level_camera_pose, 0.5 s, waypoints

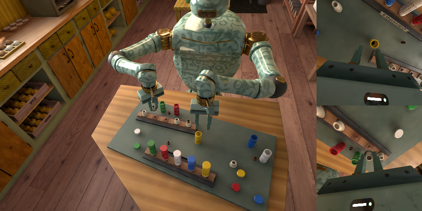R -99 694 627, 0 100 1, -88 0 -48, 20. L 119 698 500, -6 96 -28, -98 0 19, 37. Base. Camera 808, -8 74 67, 99 11 0
R475673407500600501412500452020 L530674375494596472402500519037 B500500500

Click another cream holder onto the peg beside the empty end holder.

R475683407500600501412500452015 L549679351496598480402500519037
